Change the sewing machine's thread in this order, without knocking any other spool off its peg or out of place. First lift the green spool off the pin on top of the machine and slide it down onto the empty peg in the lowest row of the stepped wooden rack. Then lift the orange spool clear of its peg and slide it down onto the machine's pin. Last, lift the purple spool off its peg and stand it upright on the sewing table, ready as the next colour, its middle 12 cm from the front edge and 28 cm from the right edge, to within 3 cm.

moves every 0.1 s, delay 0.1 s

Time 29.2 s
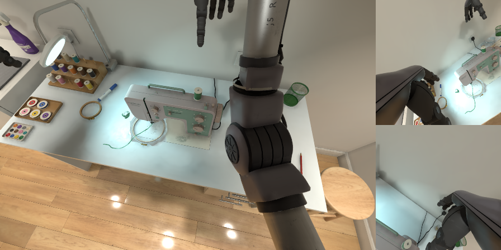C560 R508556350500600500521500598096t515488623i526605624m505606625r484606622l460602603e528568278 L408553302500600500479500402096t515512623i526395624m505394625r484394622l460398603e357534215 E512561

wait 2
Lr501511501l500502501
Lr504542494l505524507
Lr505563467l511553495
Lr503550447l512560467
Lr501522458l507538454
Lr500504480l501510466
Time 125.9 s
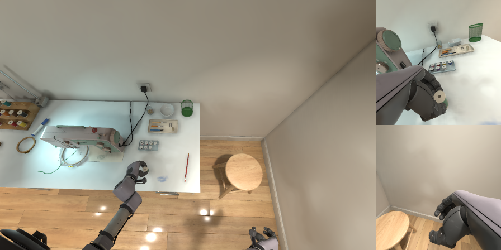C562 R578712226506591541599501483033t515522624i523571626m505570625r489540566l473538559e540637134 L436735299531595511534500406021t514471624i522435625m505436625r489460562l473462556e415648202 E522563

Lr500500497l500500498
Lt502487497l500499498
L500499500r500499497l500499498
L500494500t502486496l500499498
L500489500
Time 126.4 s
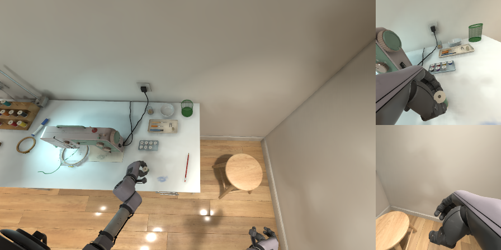C562 R578712226506591541599501483033t515522624i523571626m505570625r489540566l473538559e540637134 L436733299531595511534500406021t515471624i522435625m505436625r488459557l473461552e415648202 E522563

L500485499r500499499l500499499
L500483499
L501485496
L503486491r500499499l500499499
L506487481
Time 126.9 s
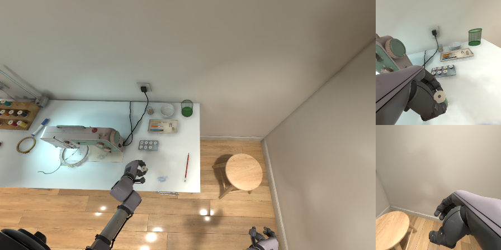C562 R578712226506591541599501483033t515522624i523571626m505570625r489540566l473538559e540637134 L437726297531595511534500406021t515471624i522435625m505436625r488458556l472460551e413646197 E522563

L507486474
L505474481
L502462494500501501500
L498463508
L496470515
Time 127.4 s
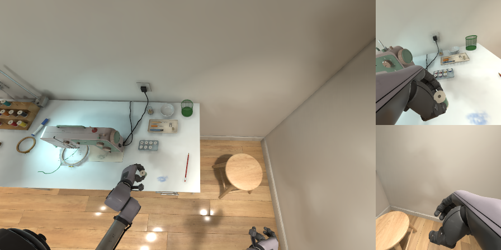C562 R578712226506591541599501484033t515522624i523571626m505570625r489540566l473538559e540637134 L438709291530595511533501406021t515471624i522435625m505436625r488457556l472460551e413640186 E522563

L497483511499500500500
L499494504
hold
hold
hold
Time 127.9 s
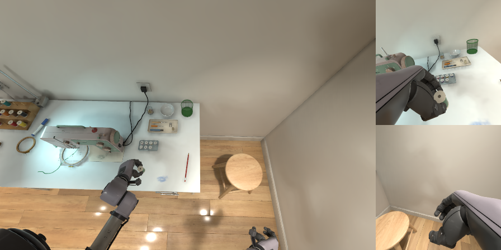C562 R578712226506591541599501483033t515522624i523571626m505570625r489540566l473538559e540637134 L437706293530595510533500406021t515471624i522435625m505436625r488457556l472460551e411641188 E522563

hold
B500502500
B499505500
B497509500
B495513500
B494518500
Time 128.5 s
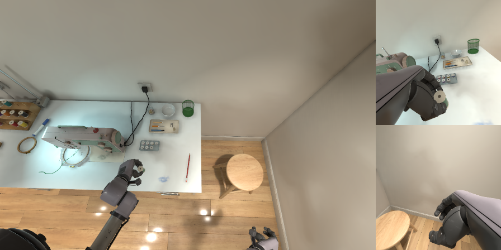C562 R578712225506591541599501484033t515522624i523571626m505570625r489540566l473538559e541637134 L437706293530595510533500406021t515471624i522435625m505436625r488457556l472460551e412641188 E522563

B493523500
B492527500
B491531500
B489535500
B488539500
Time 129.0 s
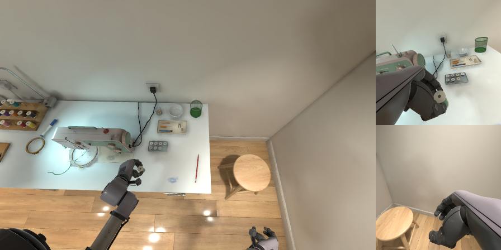C562 R578712226506591541599501484033t515522624i523571626m505570625r489540566l473538559e542637134 L437706293530595510533500406021t515471624i522435625m505436625r488457556l472460551e414641188 E522563

B486544500
B485547500
B484551500
B484553500
L500500501 B483556500
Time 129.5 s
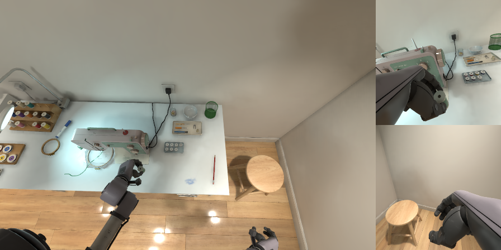C562 R578712226506591541599501484033t515522624i523571626m505570625r489540566l473538559e540637134 L437706293530595510533500406021t515471624i522435625m505436625r488457556l472460551e411641188 E522563

B482559500
B481561500
B480564500
B479566500
B479568500
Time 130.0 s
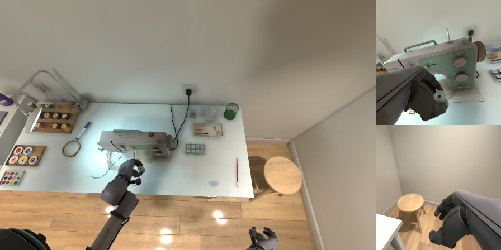C562 R578712226506591541599501484033t515522624i523571626m505570625r489540566l473538559e540637134 L437706293530595510533500406021t515471624i522435625m505436625r488457556l472460551e411641188 E522563

B479568500
B478570500
B478571500
B478571500
B478572500
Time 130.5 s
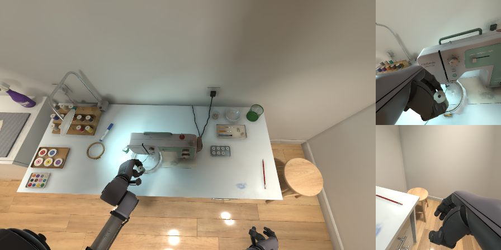C562 R578712226506591541599501484033t515522624i523571626m505570625r489540566l473538559e540637134 L438706293530595510533500406021t515471624i522435625m505436625r488457556l472460551e411641188 E522563

B478571501
B478571501
B478571500
B478571499
B479568500
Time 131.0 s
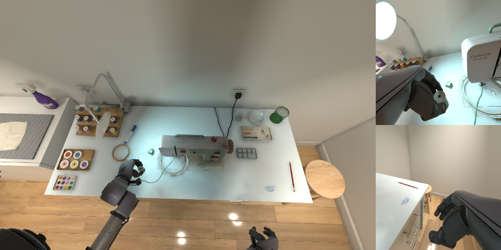C562 R578712226506591541599501483033t515522624i523571626m505570625r489540566l473538559e540637134 L437706293529595510533500406021t515471624i522435625m505436625r488457556l472460551e412641188 E522563

B479567500
B481564500
B481561500
B481560500
B482558500
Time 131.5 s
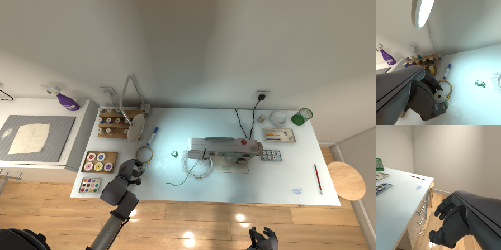C563 R578712225506591541599501483033t515522624i523571626m505570625r489540566l473538559e543637134 L437706293529595510533500406021t515471624i522435625m505436625r488457556l472460551e415641188 E522563

B484555500
B484551500
B485548500
B486545500
B487542500
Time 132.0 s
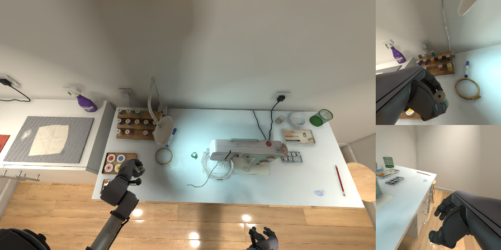C562 R578712225506591541599501483033t515522624i523571626m505570625r489540566l473538559e540637134 L437706293530595510533500406021t515471624i522435625m505436625r488457556l472460551e411641188 E522563

B488538500
B490533500
B491529500
B492525500
B494520500
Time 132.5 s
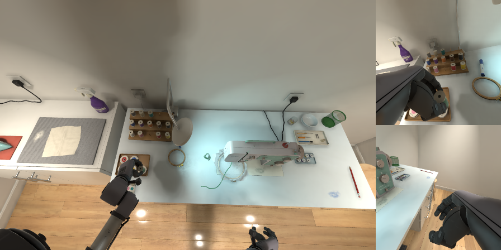C562 R578712226506591541599501483033t515522624i523571626m505570625r489540566l473538559e540637134 L437706293530595510533500406021t515471624i522435625m505436625r488457556l472460551e412641188 E522563

B496515500
B497510500
B498506500
hold
hold
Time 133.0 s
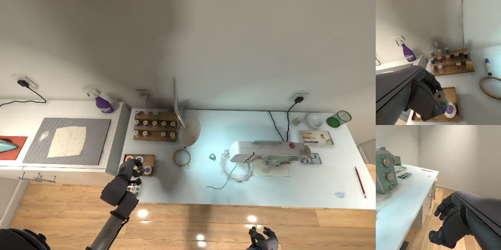C562 R578712226506591541599501483033t515522624i523571626m505570625r489540566l473538559e540637134 L437706293530595510533500406021t515471624i522435625m505436625r488457556l472460551e411641188 E522563

L500501513500497500500
L499502528500495500500
L499503541501493500500
L499503546501492500500
L499504548500491500500
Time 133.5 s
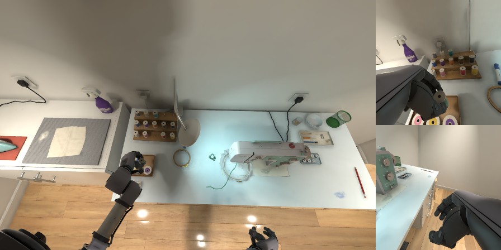C562 R578712225506591541599501483033t515522624i523571626m505570625r489540566l473538559e540637134 L437708309529595514542500409021t515471624i522435625m505436625r488457556l472460551e413647202 E522563

L499506549500490501500
L499508550501489501500
L500510550501489500500t501487497i499509498
L499511545501490500500
L499512540501491501500
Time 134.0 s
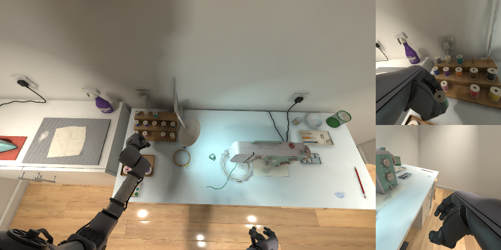C562 R578712226506591541599501483033t515522624i523571626m505570625r489540566l473538559e540637134 L437713338526595520560501420021t514471624i522435625m505436625r488457556l472460551e421653227 E522563

L499510530500493501500
L500508522500494500500
L500505512
hold
hold
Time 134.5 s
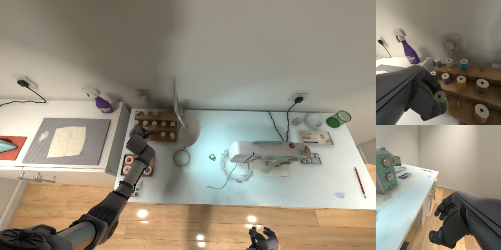C562 R578712226506591541599501483033t515522624i523571626m505570625r489540566l473538559e540637134 L437716346524595522565501424021t514471624i522435625m505436625r488457556l472460551e426653238 E522563

hold
L508500506
L515501513
L519504517500500499500
L516509514
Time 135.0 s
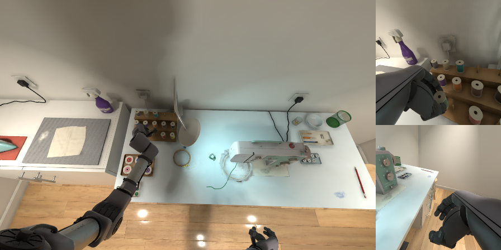C562 R578712226506591541599501483033t515522624i523571626m505570625r489540566l473538559e540637134 L442717351525594522565500424021t514471624i522435625m505436625r488457556l472460551e431653243 E522563

L509513508
L504514503500500499500
L500509500t503487496
hold
hold
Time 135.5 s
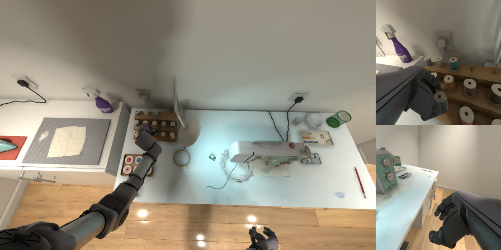C562 R578712226506591541599501483033t515522624i523571626m505570625r489540566l473538559e540637134 L444722353526594521565500424021t515471624i522435626m505436625r488457556l472460551e433652247 E522563

hold
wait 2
L500502501
L500505501
L500506501
L500506500
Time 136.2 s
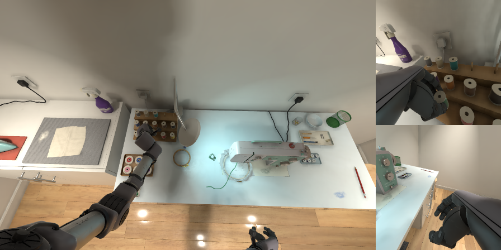C562 R578712226506591541599501483033t515522624i523571626m505570625r489540566l473538559e540637134 L444724353526594521565500424021t515471624i522435626m505436625r488457556l472460551e434652248 E522563

L500505500
L500506500
L500505500
L500506500499500500500
L500506500
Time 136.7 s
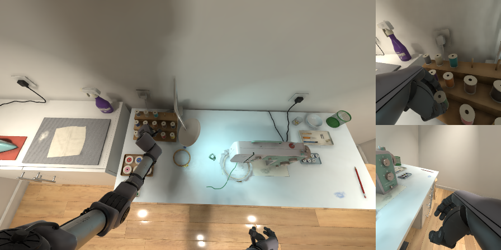C562 R578712226506591541599501483033t515522624i523571626m505570625r489540566l473538559e540637134 L444726353525594521565500424021t515471624i522435626m505436625r488457556l472460551e434652249 E522563

L500506500
L500505500
L500505500
L500505500
L500506500
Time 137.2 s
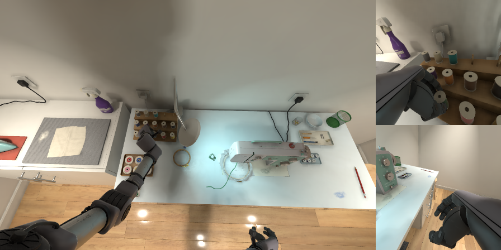C562 R578712226506591541599501483033t515522624i523571626m505570625r489540566l473538559e540637134 L444730353526594521565499424021t515471624i522435626m505436625r488457556l472460551e435651251 E522563

L500506500
L500505500
L500505499
Lt501487496
L500499499
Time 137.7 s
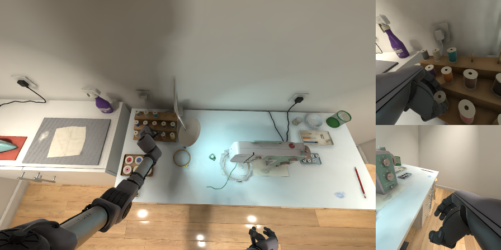C562 R578712226506591541599501483033t515522624i523571626m505570625r489540566l473538559e540637134 L445732353526594521565499424021t516472624i522436625m505437625r488457556l472460551e436651252 E522563

hold
hold
hold
hold
L499500500
Lt501493498i500505498m500502499
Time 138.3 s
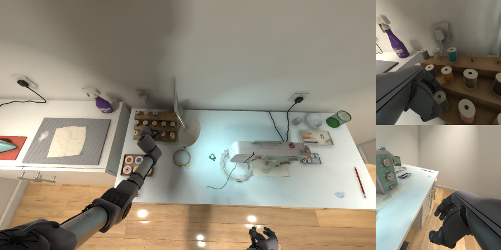C562 R578712226506591541599501483033t515522624i523571626m505570625r489540566l473538559e540637134 L444731353526594521565499424021t515472624i522435625m505436625r488457556l472460551e435651252 E522563

Lt500499500i500501500m500501500
Lt500501500i500499500m500499500
hold
Li500499500m500499500
Lt500501500i500499500m500498500
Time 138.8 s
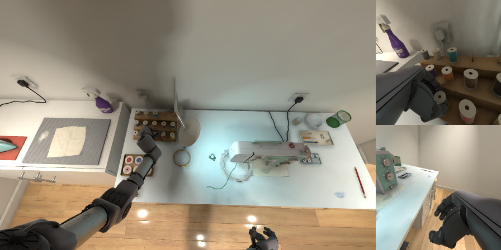C562 R578712226506591541599501483033t515522624i523571626m505570625r489540566l473538559e540637134 L444731353526594521565499424024t515474624i522434626m505435625r488457556l472460551e435651252 E522563

Lt500504500i500496500m500496500
Lm500496500
Li500496500m500496500r500501503l500501502
Lt501500500r500502506l501502505
Li500499500r500503507l501503506
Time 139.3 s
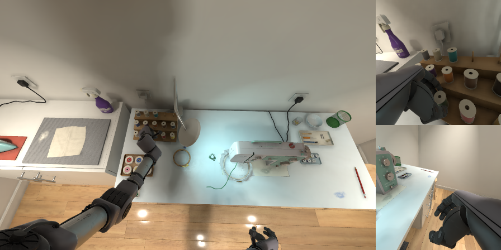C562 R578712226506591541599501483033t515522624i523571626m505570625r489540566l473538559e540637134 L444731353526594521565499424033t515477624i523429626m505430625r488458557l472460552e435651252 E522563

Lr500501506l500502505
Lr500500504l500500504
hold
L500498500r500500502
L500492500l500500501
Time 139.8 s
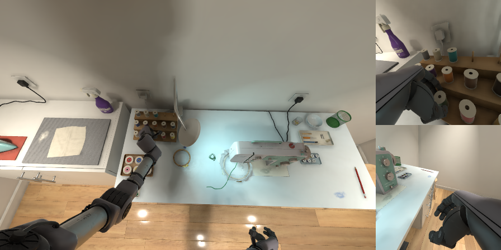C562 R578712226506591541599501483033t515522624i523571626m505570625r489540566l473538559e540637134 L444731353526594521565499424033t515477624i523429626m505429625r489460565l473462559e435651252 E522563

L500485500
L500478500
L499476502
L498481506
L496484511
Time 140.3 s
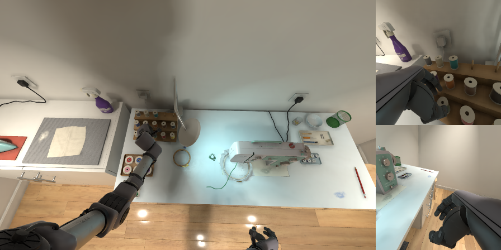C562 R578712225506591541599501483033t515522624i523571626m505570625r489540566l473538559e540637134 L444722354526594521565499424033t515477624i523429626m505429625r489460566l473462560e433652248 E522563

L495482515501499500500
L493484518
L492491519501499500500
L494498516501499500500
L497500508
